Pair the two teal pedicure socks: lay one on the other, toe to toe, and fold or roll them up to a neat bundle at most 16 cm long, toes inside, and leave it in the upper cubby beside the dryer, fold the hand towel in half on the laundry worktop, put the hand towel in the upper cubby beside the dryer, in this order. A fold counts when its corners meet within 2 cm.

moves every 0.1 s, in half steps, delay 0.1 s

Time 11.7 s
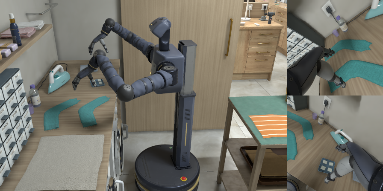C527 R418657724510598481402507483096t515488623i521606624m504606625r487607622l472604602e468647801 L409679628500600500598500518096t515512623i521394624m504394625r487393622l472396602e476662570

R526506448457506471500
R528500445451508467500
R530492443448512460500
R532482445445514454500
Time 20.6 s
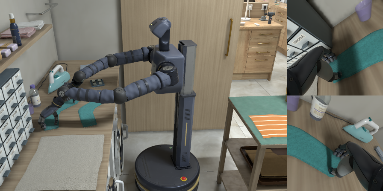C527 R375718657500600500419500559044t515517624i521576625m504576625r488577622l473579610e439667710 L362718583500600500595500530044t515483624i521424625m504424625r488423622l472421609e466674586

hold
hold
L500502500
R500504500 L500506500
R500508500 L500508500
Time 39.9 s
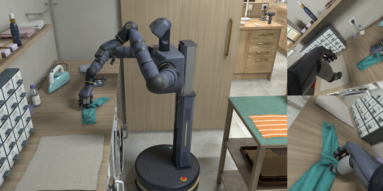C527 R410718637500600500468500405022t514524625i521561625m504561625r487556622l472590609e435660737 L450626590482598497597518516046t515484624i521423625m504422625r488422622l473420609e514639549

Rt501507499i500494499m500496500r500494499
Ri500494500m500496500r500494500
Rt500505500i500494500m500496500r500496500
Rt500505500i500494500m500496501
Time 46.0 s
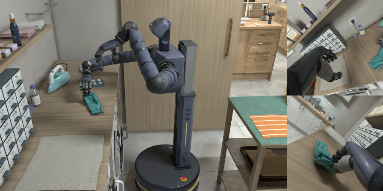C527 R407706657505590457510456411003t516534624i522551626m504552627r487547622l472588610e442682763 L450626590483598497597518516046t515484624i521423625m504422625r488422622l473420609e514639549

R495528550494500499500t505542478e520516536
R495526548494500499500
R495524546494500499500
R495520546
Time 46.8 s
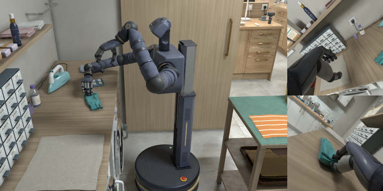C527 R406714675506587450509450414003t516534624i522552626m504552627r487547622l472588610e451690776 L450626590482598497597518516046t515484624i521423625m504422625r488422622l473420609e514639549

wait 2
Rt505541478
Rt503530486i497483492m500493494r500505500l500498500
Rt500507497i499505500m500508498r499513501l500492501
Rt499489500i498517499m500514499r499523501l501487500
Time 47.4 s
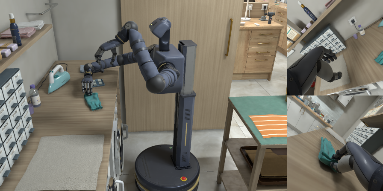C527 R406715675506587450509450414003t516534624i523552626m504553627r487548622l472587610e451690776 L450626590482598497597518516046t515484624i521423625m504422625r488422622l473420609e514639549

Rt499485500i497519499m500517499r499516500l501491499
Rt500484501i497516498m500514499r501507499l500496499
Rt500493500i499506499m500506499r501505499l500499499
Rt500499500i499500500m500501500r501505500l500499500
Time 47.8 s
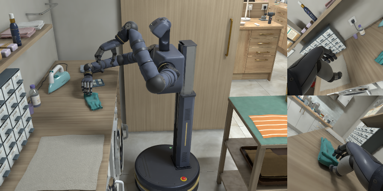C527 R406714675506587450509450414038t515521624i520573625m504573625r487568622l473575609e451690776 L450626590482598497597518516046t515484624i521423625m504422625r488422622l473420609e514639549

Ri501498500
Ri501499500
Rt500501500m500499500
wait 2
R500470496506500503500
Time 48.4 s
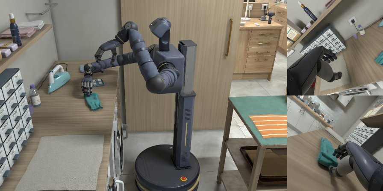C527 R406714675506587450509450414036t515521624i521572625m504572625r488573622l473574609e451690776 L450626590483598497597518516046t515484624i521423625m504422625r488422622l473420609e514639549

R501442492514500504500t500495500i500505500m500505500r500505500l500506500
R502438486520500502500t500486500i500514500m500514500r500513500l500514500e475442489
R502448480522500502500t500485500i500515500m500515500r500514500e472438481
R503456470524500503500r500510500
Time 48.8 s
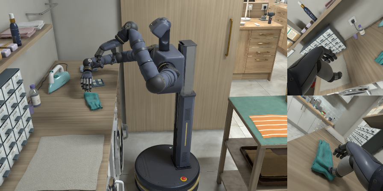C527 R406705673504591458510458410047t515516624i521578625m504578625r488579622l472582610e448682775 L450626590482598497597518516046t515484624i521423625m504422625r488422622l473420609e514639549

R504464460528500503500
R506468444532500503500l500502500
R507472432534500504500
R508480424534500504500l500502499
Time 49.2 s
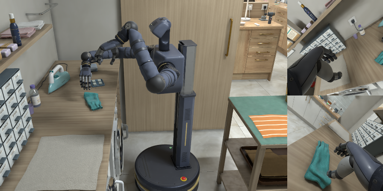C527 R406697665502598478511478403067t515506624i521588625m504588625r488588622l472589609e441669765 L450626590483598497597518516046t515484624i521423625m504422625r488422622l473420609e514639549

R510488427532500503500
R507494454520500504500e490460441
Re498480484
hold
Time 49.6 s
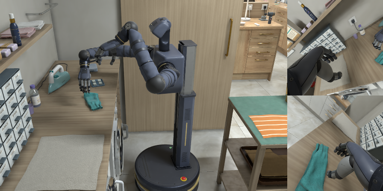C527 R408695652500600500511500401068t515505624i521588625m504588625r488588622l473588610e436658746 L450626590483598497597518516046t515484624i521423625m504422625r488422622l473420609e514640549

R500498504500500500500
hold
hold
hold
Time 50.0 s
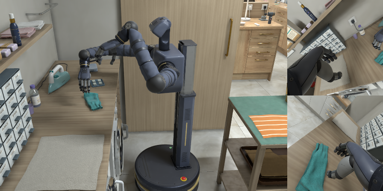C527 R408694652500600500511501401068t515505624i521588625m504588625r488588622l473588610e436658746 L450626590483598497597518516046t515484624i521423625m504422625r488422622l473420609e514639549

hold
R511518509498484500500
R521538514498468500500
R522548517500464500500
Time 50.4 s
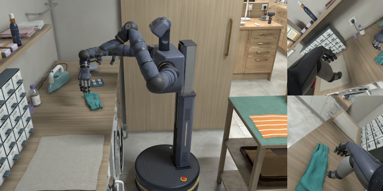C527 R410697653500600500519500402068t515505624i521588625m504588625r488588622l473588610e436661747 L450626590482598497597518516046t515484624i521423625m504422625r488422622l473420609e514639549

R519548514500468500500
R513546509500478498500
R508542505500490498500
R502538502
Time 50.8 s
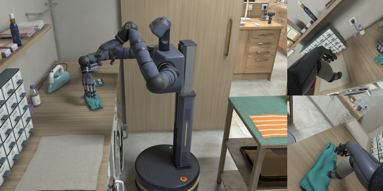C527 R413706655500600499538499408068t515505624i521588625m504588625r488588622l473588610e436667747 L450626590483598497597518516046t515484624i521423625m504422625r488422622l473420609e514639549

R500534502
R500520500
hold
R500498500
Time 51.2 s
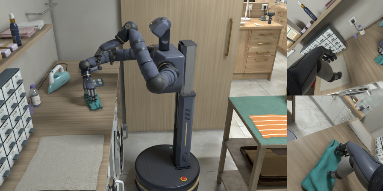C527 R413713656500600500539500408068t515505624i521588625m504588625r488588622l473588610e436671747 L450626590483598497597518516046t515484624i521423625m504422625r488422622l473420609e514639549

hold
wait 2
R500502500
R500506500
R500510500
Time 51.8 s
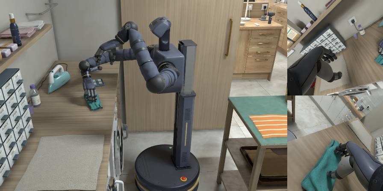C527 R413713656500600500539499408068t515505624i521588625m504588625r488588622l473588610e436671747 L450626590483598497597518516046t515484624i521423625m504422625r488422622l473420609e514639549

R500512500
R500512500
R502512500
R502512500e500500502
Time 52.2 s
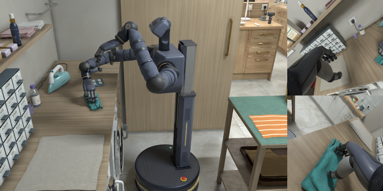C527 R413716656500600500539499408068t515505624i521588625m504588625r488588622l473588610e436672747 L450626590483598497597518516046t515484624i521423625m504422625r488422622l473420609e514639549

R500512502e500500502
R500510502e500500502
R500512500e500502500
R500516500t500500501i499500501e500508498
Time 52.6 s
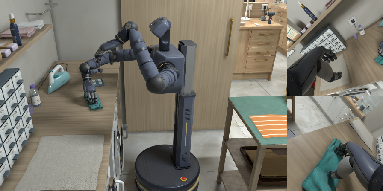C527 R413717656500600499539499408068t515505624i521588625m504588625r488588622l473588610e436672747 L450626590482598497597518516046t515484624i521423625m504422625r488422622l473420609e514639549

R500500500m500501501
hold
hold
hold
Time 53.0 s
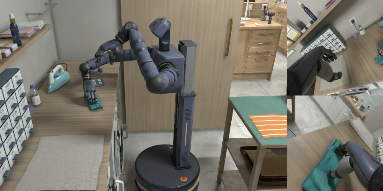C527 R413717656500600499539499408068t515505625i521588626m504588626r488588622l473588610e436672747 L450626590483598497597518516046t515484624i521423625m504422625r488422622l473420609e514640549

Rm500501500
hold
Rt500502500m500499500r500496500l499498500
Rt501509500i500497500m500497500l499498500
Rt501516499i500493500m500495499l499500499
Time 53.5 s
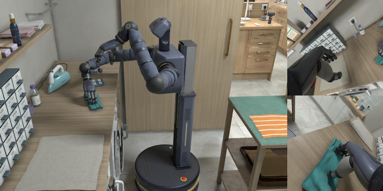C527 R413717656500600499539499408068t515506625i520588626m504588625r488588622l473586610e436672747 L450626590482598497597518516046t515484624i521423625m504422625r488422622l473420609e514639549

R500506502t501526497i500487499m500491499r500497500l499502498
Rt503538490i500478497m500485498r500494500l499499498
R500506500t503536487i500476495m500483497r500489500l500492498
R500506500t503527488i500478494m501483497r500487500l500488499
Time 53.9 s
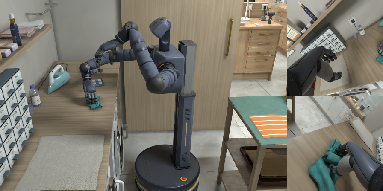C527 R413717656500600499539499408029t516532622i521575625m504578624r488582622l472583610e436672747 L450626590482598497597518516046t515484624i521423625m504422625r488422622l473420609e514639549

R498506500t502518492i500481495m501486498r500488500l500488500
Rt502518492i499481495m500488498r500491500l500491500
R500506502t502520490i499480494m500488497r500493500l500494500
R500508502t502522489i499479494m500488497r500494499l500495500
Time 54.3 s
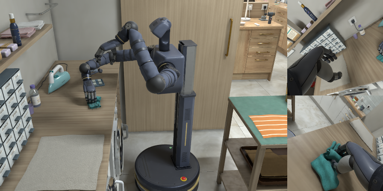C527 R413718655500600499539499408010t517542619i521567624m504566624r488567622l472568609e436672747 L450626590482598497597518516046t515484624i521423625m504422625r488422622l473420609e514639549

Rt502523489m501488497l500496500
Rt502523488i500478493r500496499
Rt502525487i500477492m501487496r500496500l500497500
Rr500496500
R500510504i499477492m500487496
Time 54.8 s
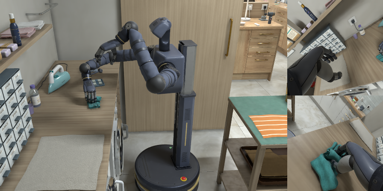C527 R413718655500600499539499408009t518541620i521566625m504564625r487561622l472561609e436673747 L450626590482598497597518516046t515484624i521423625m504422625r488422622l473420609e514640549

Rt502527486i499477492m500486495r500496499l500499500
Ri499476492l500499500
Ri499476491l500498500
Rt502528485i499475491m501486495r501496499
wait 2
R498484502m501485494r500496499l501499500
R498464502t502529484i499475490
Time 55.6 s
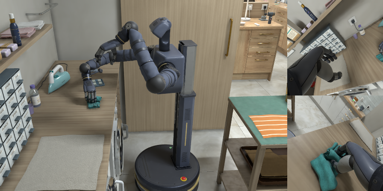C527 R413717655500600499539499408008t518541621i521566626m504563626r488559622l472559609e436673747 L450626590482598497597518516046t515484624i521423625m504422625r488422622l473420609e514640549

R500452500t502530484
R502448500i500475490l500499500
R502446500
R500450500i500474490e498472498
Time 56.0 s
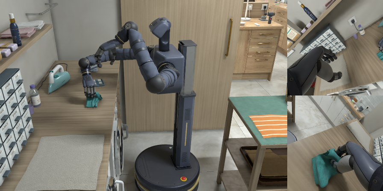C527 R413707656500600500539499408008t519541621i521565626m504562626r487558622l473557609e436668747 L450626590483598497597518516046t515484624i521423625m504422625r488422622l473420609e514640549

R500470500r500497499e498478498
R500490500
Rm500486494
hold
Rt502531483l500499500
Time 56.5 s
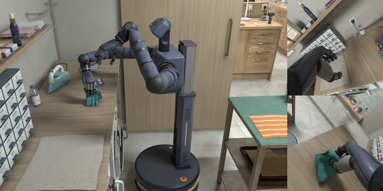C527 R413702656500600500539500408008t519540621i521565626m504561626r487557622l473557609e436664746 L450626590483598497597518516046t515484624i521423625m504422625r488422622l473420609e514640549

Rm501486494
hold
hold
Rr501497500
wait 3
Ri499474490
Rm500485494
hold
Ri500473489
Rt502532482m501485493r500497499l500499500
hold
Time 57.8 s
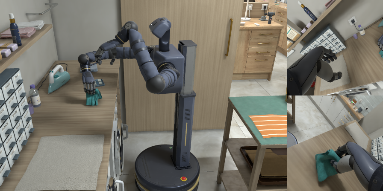C527 R413702656500600500539499408008t519540622i521565626m503560626r488556623l472556609e436664746 L450626590483598497597518516046t515484624i521423625m504422625r488422622l473420609e514640549

Rt501533482
hold
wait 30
R494496519492512499500
R488492537484526496500
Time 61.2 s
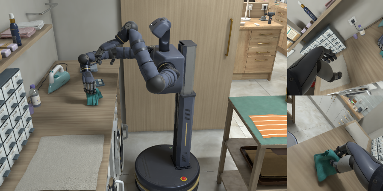C527 R413701656500600499538499408008t520539622i525564626m503560626r487556623l472555609e436664746 L450626590483598497597518516046t515484624i521423625m504422625r488422622l473420609e514640549

R487492545480532496500
R489494545478532496500
R489494545478532498500r500497499
R489494543480532498500
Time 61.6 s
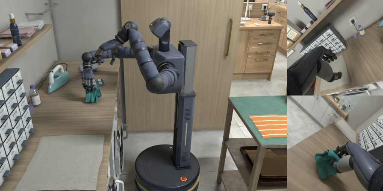C527 R410700665501599484515484402008t520540622i525564626m503560626r487556623l472555609e439668762 L450626590483598497597518516046t515484624i521423625m504422625r488422622l473420609e514640549

R491494543480532500500t501534482e536508574
R491496543480532500500
R491496545480530502500l500499500
R491496543480530502500t502534481
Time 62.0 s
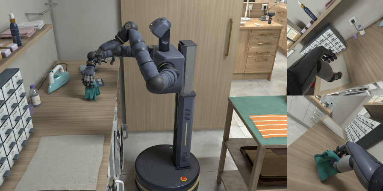C527 R408699675495595468489467406008t518540622i525564626m503561627r487556623l472555609e449671782 L450626590483598497597518516046t515484624i521423625m504422625r488422622l473420609e514640549

R491496541482530502500m502484492
R491498541481530504500
R493500542483530506500i494474489
R493500542483528504500
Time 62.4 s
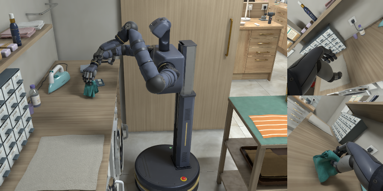C527 R405698683485590459471456415008t518540622i526563626m505561627r487556623l472554609e457672791 L450626590483598497597518516046t515484624i521423625m504422625r488422622l473420609e514640549

R494500540483526504500i491476490m499483492
R496502540485526506500t503536480m499482492r502491496l500499500
R498502540485528508500i493476490
R501502542485528510500
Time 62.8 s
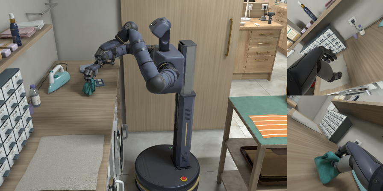C527 R404698692472584453457445428007t515539623i516562626m504560627r488553622l472554609e466672800 L450626590483598497597518516046t515484624i521423625m504422625r488422622l473420609e514640549

R504502541485528512500t505536480i501474489
R506502539487528513500m501483492
R508504539487530513500e552548518
R508504541486530515500e553546514
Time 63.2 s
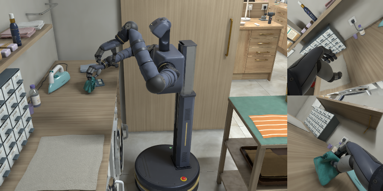C527 R404698700455575452449434445007t516538623i518561626m505559627r488551621l472553609e477679806 L450626590483598497597518516046t515484624i521423625m504422625r488422622l473420609e514640549

R512502540488530517500i502474489
R514504538488532517500
R518506538486532519500
R520506538488530519500t504537480
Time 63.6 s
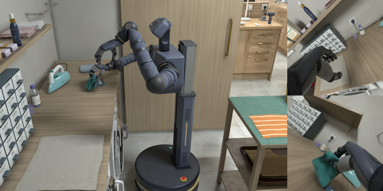C527 R406698709436564457448423464007t516538623i520561626m506559627r488551621l472553609e489690808 L450626590483598497597518516046t515484624i521423625m504422625r488422622l473420609e514640549

R524506537488530519500l500499500
R528506535488530521500
R533508534490528521500t504537479
R537508530492526519500
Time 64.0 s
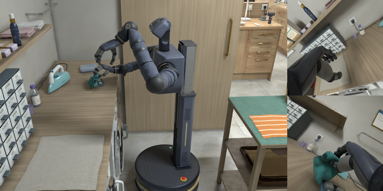C527 R412698718419549468454413482007t516539623i520561626m506559627r488551621l472552609e504704806 L450626590483598497597518516046t515484624i521423625m504422625r488422622l473420609e514640549

R543508527494522519500e589556461
R552510526496518520500e599542463
R567512528496516518500e617526462
R583514531496514516500e628502468
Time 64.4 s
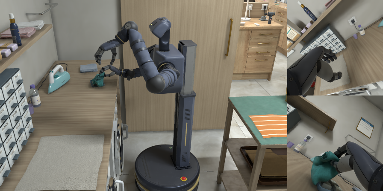C527 R422700725409536479465407492007t516539623i520562626m506559627r488551621l472552609e524716798 L449626590483598497597518516046t515484624i521423625m504422625r488422622l473420609e514639549

R595516535496514516500e622468487
R599518535498512516500e591434518
R601518533498510514500e567416531
R599516531497510512500e556418524
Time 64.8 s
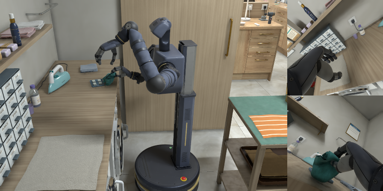C527 R445703734404524488476403497007t516539623i520562626m506559627r488551621l472552609e552704798 L450626590483598497597518516046t515484624i521423625m504422625r488422622l473420609e514640549

R570510520497508508500e537446512
R529504507e514480504
Re502498500
R498502502500500500500
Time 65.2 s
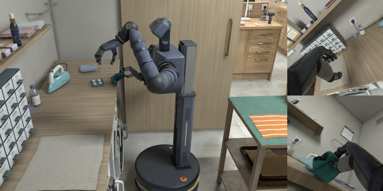C527 R455704736403521491479402499006t516539623i520562626m506559627r488551621l472552609e557697800 L450626590482598497597518516046t515484624i521423625m504422625r488422622l473420609e514639549

hold
hold
hold
B500500501
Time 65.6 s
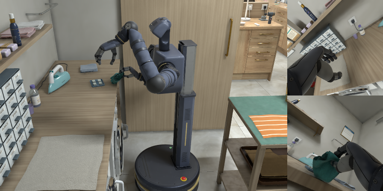C527 R455704737403521491479402498006t516539623i520562626m506559627r488551621l472552609e557696800 L450626590482598497597518516046t515484624i521423625m504422625r488422622l473420609e514639549

B500500503
B500500505
B500500507
B500500509
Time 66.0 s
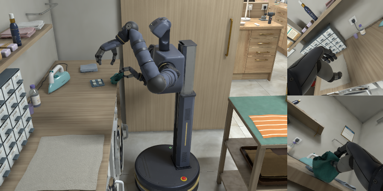C527 R454704736403521490479402498006t516539623i520562626m506559627r488551621l472552609e556696800 L450626589483598497597518517046t515484624i521423625m504422625r488422622l473420609e515639549

B500500511
B500500512
B500500514
B500500515
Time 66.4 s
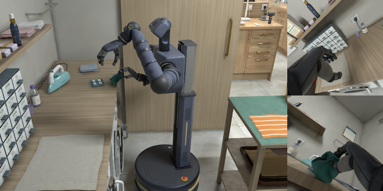C527 R452704733403521487479402497006t516539623i520562626m506559627r488551621l472552609e552696800 L454626586483598496596518521046t515484624i521423625m504422625r488422622l473420609e519639548

B500500516
B500500516
B500500517
B500500517
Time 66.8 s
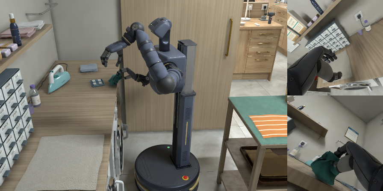C527 R450704728404521482479402496006t517539623i520562626m506559627r488551621l472552609e547696801 L459626582483598495595518525046t515484624i521423625m504422625r488422622l473420609e526639547

B500500517
B500500516
B500500516
B500500515
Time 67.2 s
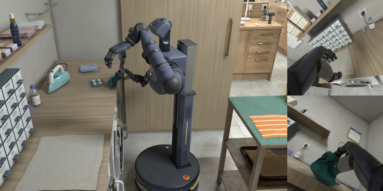C527 R448704722405521477480402495006t517539623i520562626m506559627r488551621l472552609e539696800 L464626577483598494594518531046t515484624i521423625m504422625r488422622l473420609e535639546

B500500514
B499500512
B499500511
R500500500 B500500510
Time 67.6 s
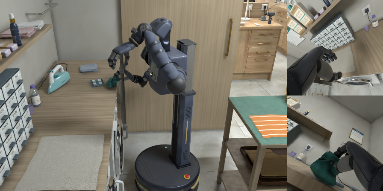C527 R447705719406521473480402495006t517539623i520562626m506559627r488551621l472552609e536696800 L468626574483598494592518534046t515484624i521423625m504422625r488422622l473420609e539639546

B500500508
B500500505
hold
B500500501
